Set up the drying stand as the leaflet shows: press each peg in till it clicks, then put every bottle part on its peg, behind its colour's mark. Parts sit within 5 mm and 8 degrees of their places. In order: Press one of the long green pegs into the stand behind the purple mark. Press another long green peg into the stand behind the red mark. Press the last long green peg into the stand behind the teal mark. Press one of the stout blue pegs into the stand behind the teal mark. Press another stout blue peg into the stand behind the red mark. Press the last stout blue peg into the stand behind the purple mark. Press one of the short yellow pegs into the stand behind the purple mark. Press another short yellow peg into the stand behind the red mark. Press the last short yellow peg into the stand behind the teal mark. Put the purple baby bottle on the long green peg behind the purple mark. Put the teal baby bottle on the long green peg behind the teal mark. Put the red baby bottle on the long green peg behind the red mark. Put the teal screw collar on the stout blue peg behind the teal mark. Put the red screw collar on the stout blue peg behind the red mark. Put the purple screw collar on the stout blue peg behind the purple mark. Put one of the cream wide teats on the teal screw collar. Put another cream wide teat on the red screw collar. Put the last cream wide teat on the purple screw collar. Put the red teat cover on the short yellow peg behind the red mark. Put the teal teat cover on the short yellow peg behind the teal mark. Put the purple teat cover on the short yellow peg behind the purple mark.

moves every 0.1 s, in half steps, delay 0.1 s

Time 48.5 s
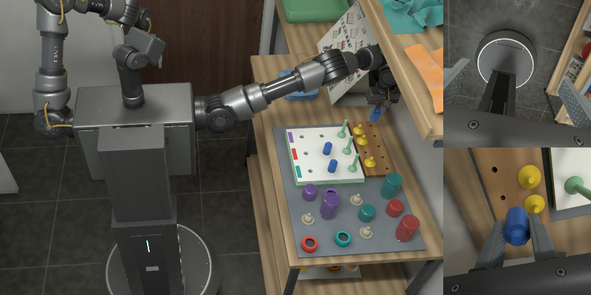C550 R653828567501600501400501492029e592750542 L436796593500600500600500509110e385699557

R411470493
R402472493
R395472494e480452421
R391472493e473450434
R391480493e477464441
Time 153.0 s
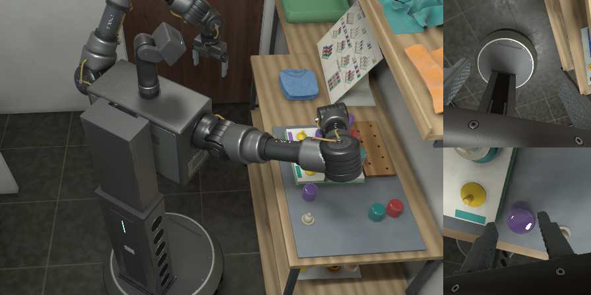C550 R594837499500600501557501418050e583743443 L497796591500600500585500448110e434699592

R462528397
R465532402
R473542425
R483550449
R491536475
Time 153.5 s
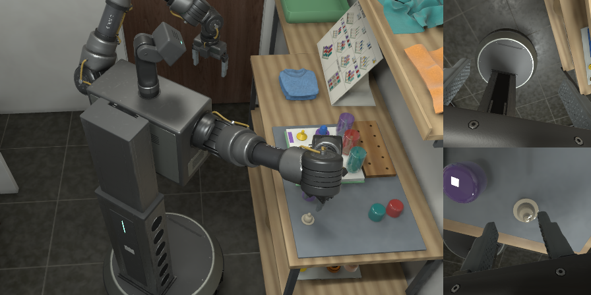C550 R585847473500600501557500418050e568740427 L497796591500600500585500448110e435699592

hold
hold
hold
hold
R500526500
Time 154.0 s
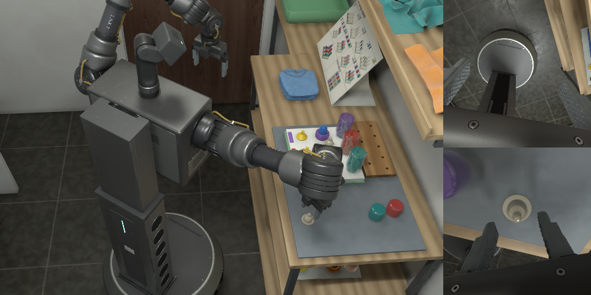C550 R584850471500600500557500418050e568741427 L497796591500600500585500448110e435699592

R500552500
R499558501
R500546500
R500526500
R499510501
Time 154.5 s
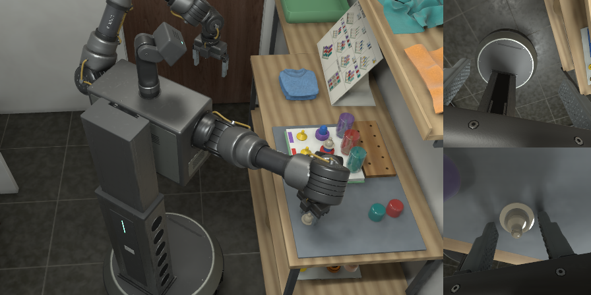C550 R584860471500600500557500418050e573748428 L498796591500600500585500448110e435699592

hold
hold
hold
R500500500500500500475
hold
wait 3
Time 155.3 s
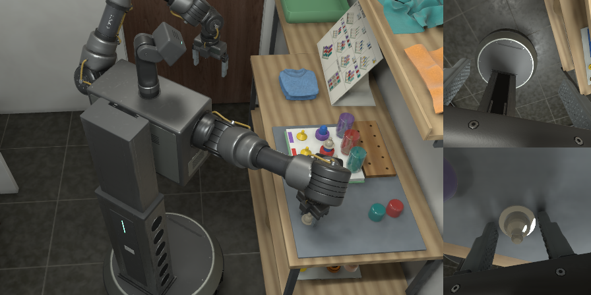C550 R584861471500600500557500418050e574749428 L497796591500600500585500448110e435699592

hold
hold
hold
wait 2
R501484501
R501458504
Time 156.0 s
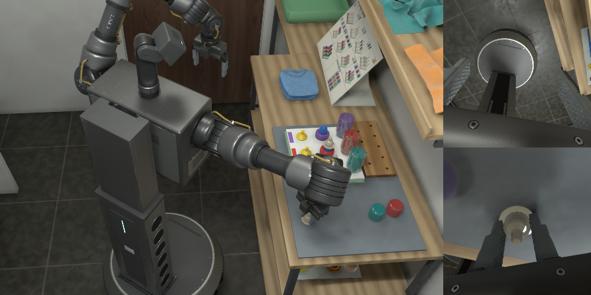C550 R584861471500600500557500418030e574749428 L497796591500600500585500448110e435699592

R504434518
R509424545
R518432572
R524448592
R528462602
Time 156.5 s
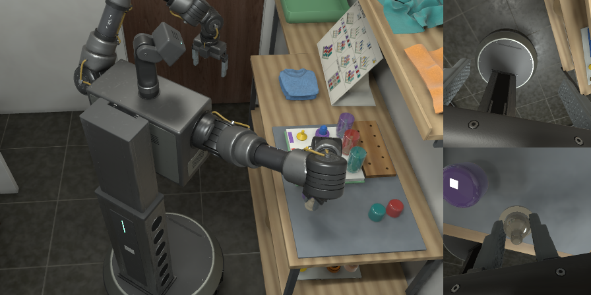C550 R586846479501600500557500418030e573742431 L497796591500600500585500448110e435699592

R528470605e567528569
R527474603e564524578
R523476599e554510582
R524474598e543494585
R526472602
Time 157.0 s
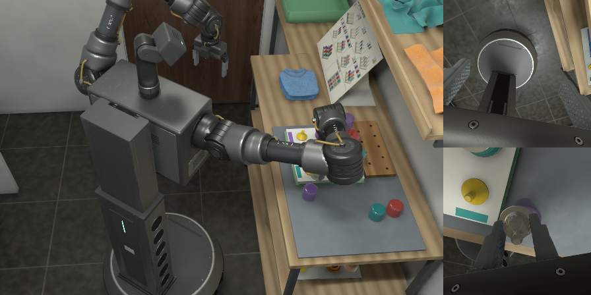C550 R594837507500600499557500418030e590747453 L497796591500600500585500448110e434699592

R527472606
R527472609
R528470610
R528470610
R528470610
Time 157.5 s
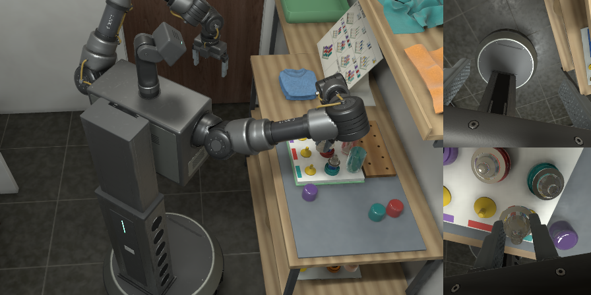C550 R601831534500600499557499418030e592733482 L497796591500600500585500448110e434699592

R528474607
R528482605
R524508592
R520536571
R514558542
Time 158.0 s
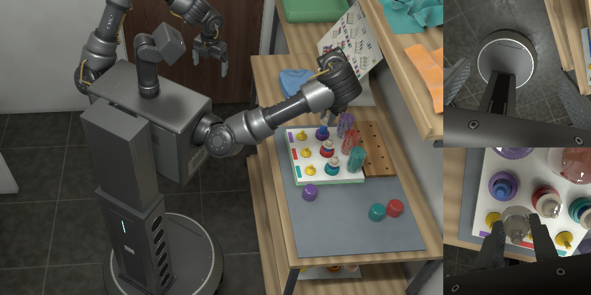C550 R606827558500600500557500418030e590730504 L497796591500600500585500448110e434699592

R507564516
R504542501
hold
hold
R497498500
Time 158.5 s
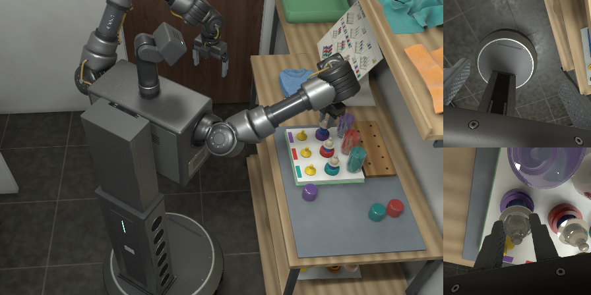C550 R608839564500600500557500418030e592737511 L497796591500600500585500448110e434699592

hold
R500508500
R500518500
R499524499
R499522499
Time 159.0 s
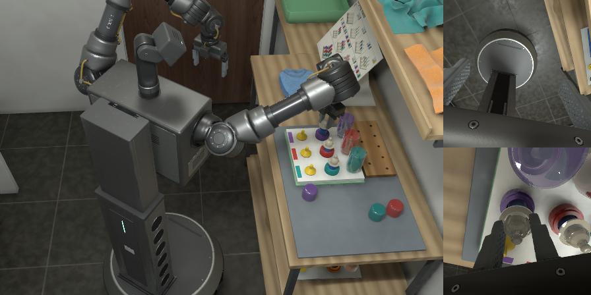C550 R608841564500600500557500418030e592738512 L497796591500600500585500448110e434699592

R500516500
hold
hold
R499500499500500500538
hold
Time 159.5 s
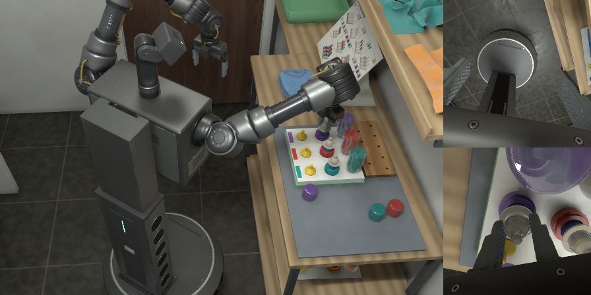C550 R608844564500600500557500418030e593740512 L497796591500600500585500448110e434699592

hold
hold
hold
hold
R499498501
R500480500
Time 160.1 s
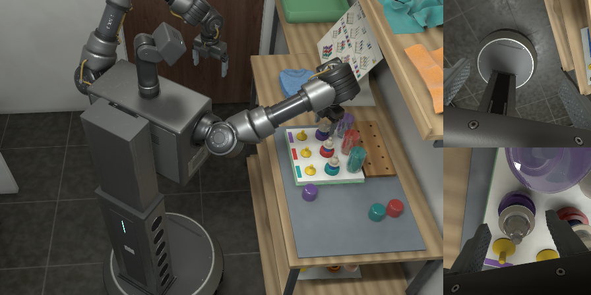C550 R608844564500600500557500418068e593740512 L497796591500600500585500448110e434699592

R500450500e492478486
R508428489
R518420470
R532436445
R547460425
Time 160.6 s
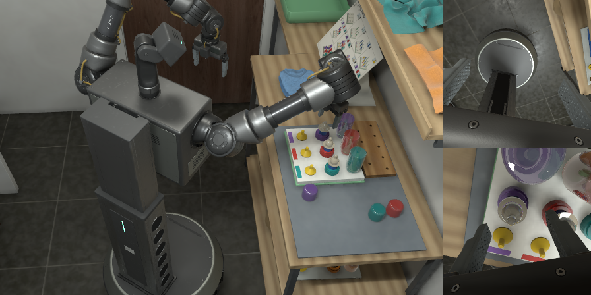C550 R610831561500600500557500418068e591733507 L497796591500600500585500448110e434699592

R558484411
R562496407
R559500407
R558500405
R558500405
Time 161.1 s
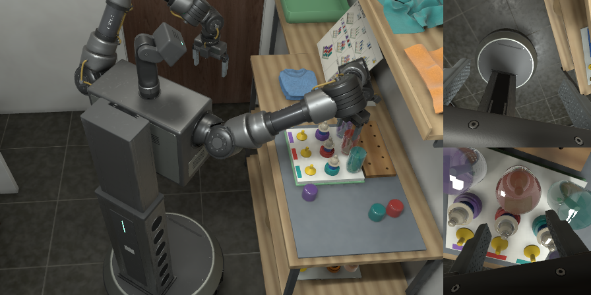C550 R624826540500600501557501418068e592732490 L497796591500600500585500448110e434699592

R559502407
R559502407
R559502407
R559500407e506518469
R559500407
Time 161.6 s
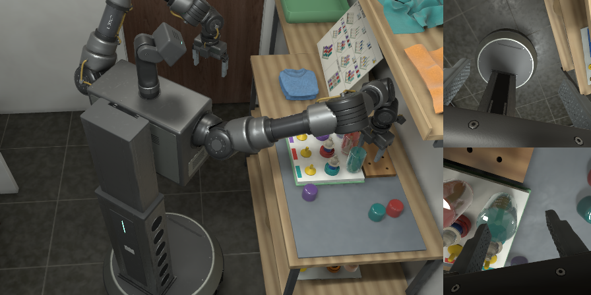C550 R641826513500600501557501418068e593737475 L497796591500600500585500448110e434699592

R559502407
R559502407
R558510408
R555524414
R545548429
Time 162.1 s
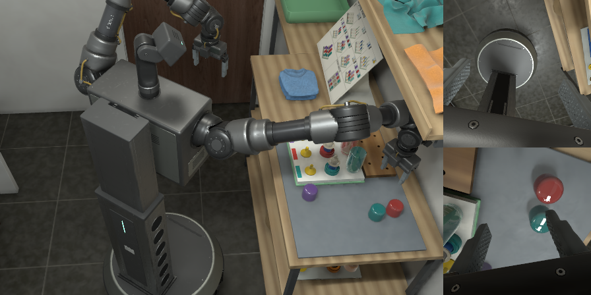C550 R656828489500600501557501418068e595743474 L497796591500600500585500448110e434699592

R530574453
R514588477
R506588494
R501562501
R499528501500502500500
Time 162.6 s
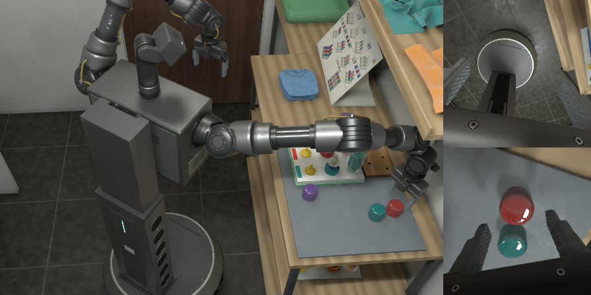C550 R662847481500600500557500418068e600756473 L497796591500600500585500448110e434699592

R499504501
hold
hold
R501518501
R501536501
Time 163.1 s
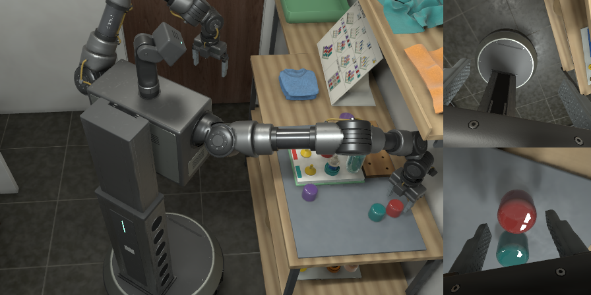C550 R661849481500600500556500417068e600757474 L497796591500600500585500448110e434699592

R500542500
R500534500
R500520500
hold
hold
